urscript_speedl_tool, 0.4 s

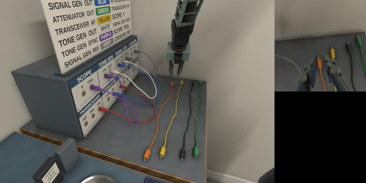R 187 353 777, 9 86 49, 98 0 -17, 22. Camera 440, -1 51 86, 100 3 0

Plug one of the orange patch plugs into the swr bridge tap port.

speedl(in_tool([-0.019, -0.019, 0.040, -0.08, 0.00, 0.14]), a=5)
rq_move(213)
